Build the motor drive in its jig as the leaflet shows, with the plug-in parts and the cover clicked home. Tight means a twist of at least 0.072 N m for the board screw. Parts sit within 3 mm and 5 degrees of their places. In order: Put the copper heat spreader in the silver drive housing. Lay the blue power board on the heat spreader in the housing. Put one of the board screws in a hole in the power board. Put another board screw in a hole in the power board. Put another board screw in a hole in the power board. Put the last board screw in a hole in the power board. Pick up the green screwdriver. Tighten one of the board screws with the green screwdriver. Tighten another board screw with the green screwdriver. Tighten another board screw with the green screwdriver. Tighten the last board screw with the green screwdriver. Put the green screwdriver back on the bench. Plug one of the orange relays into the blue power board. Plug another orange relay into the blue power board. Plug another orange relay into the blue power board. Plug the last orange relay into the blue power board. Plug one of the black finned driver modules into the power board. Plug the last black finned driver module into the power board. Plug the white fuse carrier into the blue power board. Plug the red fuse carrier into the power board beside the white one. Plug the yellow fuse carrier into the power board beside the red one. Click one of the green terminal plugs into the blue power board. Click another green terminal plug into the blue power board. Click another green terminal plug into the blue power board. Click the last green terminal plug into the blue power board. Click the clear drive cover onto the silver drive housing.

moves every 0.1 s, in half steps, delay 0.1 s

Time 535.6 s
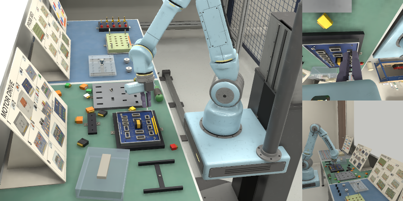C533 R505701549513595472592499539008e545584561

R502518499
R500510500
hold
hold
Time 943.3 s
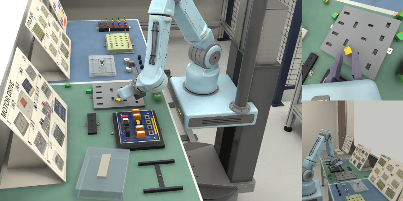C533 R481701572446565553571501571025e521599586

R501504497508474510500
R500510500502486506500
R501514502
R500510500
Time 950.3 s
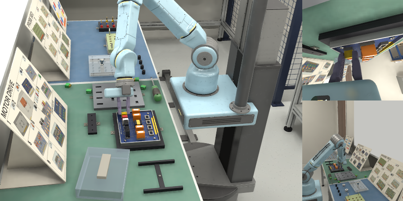C533 R485704541508582443599501515019e495608629

hold
R500498500500500500510
R500498500500500500505
hold
R498500501
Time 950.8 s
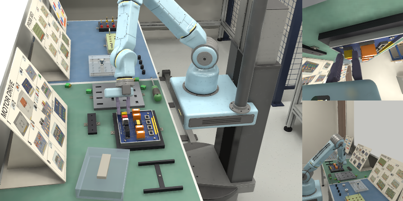C533 R485704541508582444599500515028e495608629

hold
hold
R500494500
R501486502
R498474505500504500500
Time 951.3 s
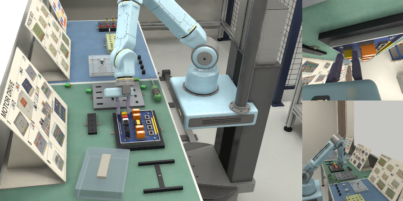C533 R485704541508582444599500515024e495608629

R491470510503510501500
R469478526509524501500
R446492542514542498500
R425500559518558497500
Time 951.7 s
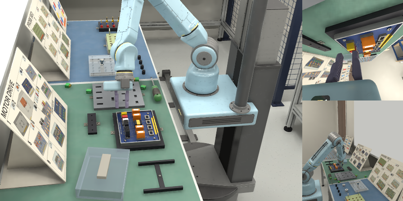C533 R482698544502584446600501505024e501603630

R414504570521568498505
R408504575522574495500
R408504575522574491500
R411504578521574487500
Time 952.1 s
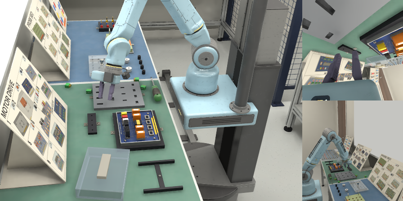C533 R464699558482591462590500457029e511595621

R411504578518574486500
R411504578517574482500
R413506577513574479500
R413506577511576478500
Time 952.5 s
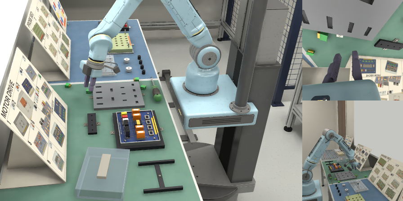C533 R445699576479597486554500416029e510597612

R416506574508574477500
R420506568506570478500
R426506563502564480497
R446506546500546485500
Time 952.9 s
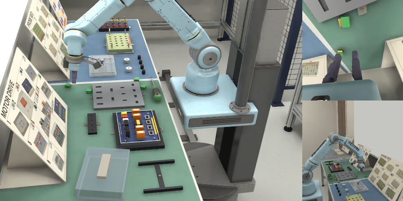C533 R429700590490599499508500400029e499607608

R465508532499530492500
R484512513498516496500
R495514504
R500510500
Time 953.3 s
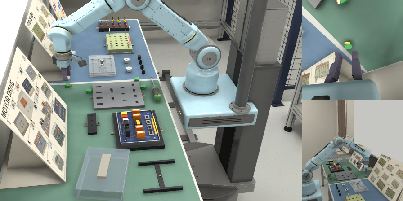C533 R419701599499600500476500403026e491614609

hold
hold
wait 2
R500502500
R500506500
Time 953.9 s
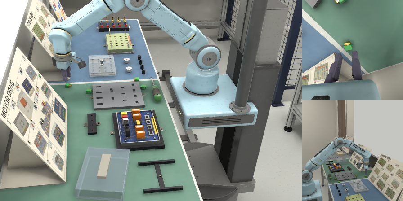C533 R419703599500600500475500403026e491615609

R500518500
R500528500
R500532500
R500532500503500501500
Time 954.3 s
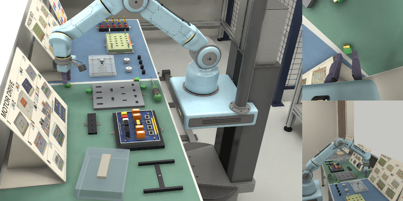C533 R419707599500600500475500403026e489616609

R501526502
R501516502500500500500
R501506502
R501502502
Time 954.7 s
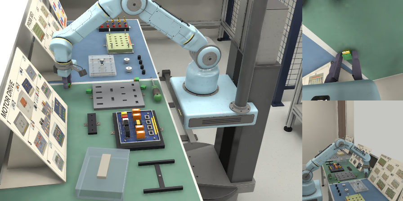C533 R419712599499600501475501403026e488618609

hold
hold
R500500500500500500474
hold
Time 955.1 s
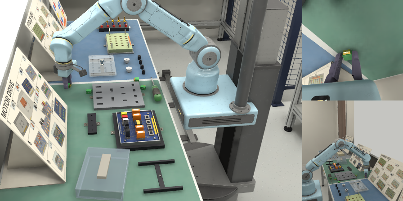C533 R419712599499600501475501403026e488618609

hold
hold
hold
hold
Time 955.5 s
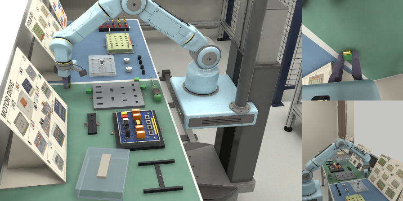C533 R419712600499600501475501403020e488618609

R500492500
R500484500
R507474497500504500500
R520470492500508500500
R550478479500516500500
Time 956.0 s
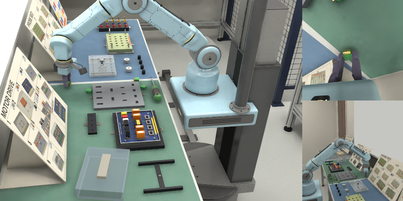C533 R419709599499600501474501403020e489616609

R578488468500524500500
R601494461500532500500
R612494458500536500500
R613494455502536499500
